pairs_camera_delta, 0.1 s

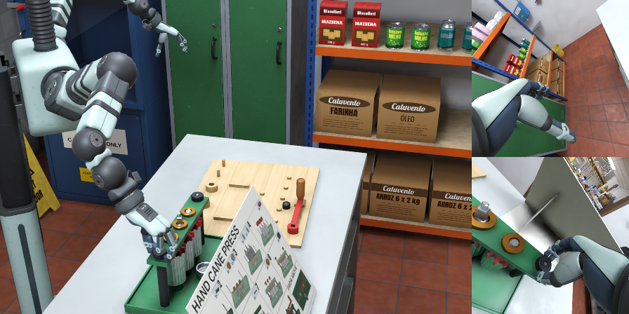R -164 202 1443, 3 89 46, 90 18 -40, 30, tips 13 17 105, 20 60 105, 5 60 105, -8 33 55. L -226 -364 2339, 2 88 47, -93 19 -31, 81, tips 13 10 103, 18 -89 104, 3 -89 105, -11 -90 102. Base. Camera 1013, -3 -88 -47

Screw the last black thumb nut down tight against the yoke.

R: position x=+0 y=+3 z=+0 rotation rx=-0.2 ry=-10.9 rz=-5.8 grip=-8 thumb thumb_x=+0 thumb_y=+5 thumb_z=+0 index index_x=+0 index_y=-4 index_z=+0 middle middle_x=+0 middle_y=-4 middle_z=+0 ring ring_x=+0 ring_y=+0 ring_z=+0 | L: position x=+0 y=+0 z=-1 rotation rx=+0.1 ry=+0.0 rz=+0.0 | base forward=+0 left=+0 turn_left=+0.0
